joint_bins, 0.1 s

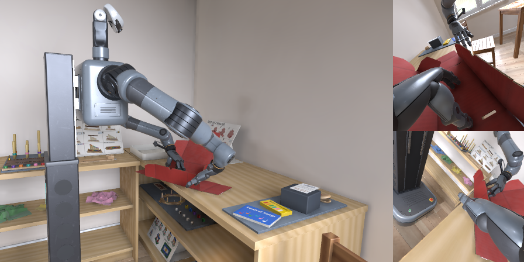R joints 29 63 -56 101 97 -58 -77, 438 -219 783, 2 -4 -100, -24 97 -5, 27, tips 59 103 74, 33 141 99, 6 153 102, -22 141 101. L joints 23 53 -52 102 84 -46 -32, 448 121 780, -20 -12 -97, -39 92 -4, 80, tips 17 2 123, 28 -95 125, 6 -94 124, -13 -40 67. Torso joints 715. Base. Camera -182 -1169 1216, 51 85 -13, 86 -51 3

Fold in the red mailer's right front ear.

135 123 125 125 121 123 132 70 128 128 128 128 128 128 128 128 128 128 128 128 128 128 128 128 128 128 128 213 128 128 128 128 128 128 128 128 128 128 128 128 128 128 128 128
